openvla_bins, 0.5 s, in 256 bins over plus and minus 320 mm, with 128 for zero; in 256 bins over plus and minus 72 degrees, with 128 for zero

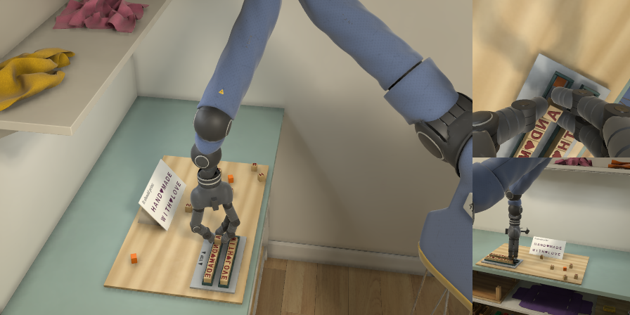R -53 210 1574, 8 83 55, 96 -20 17, 6, tips 0 -15 176, 15 9 176, -15 17 179. Base. Camera 1920, 1 -82 -57

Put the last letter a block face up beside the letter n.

127 130 128 128 125 125 0 128 128 128 128 128 128 128 127 128 128 128 128
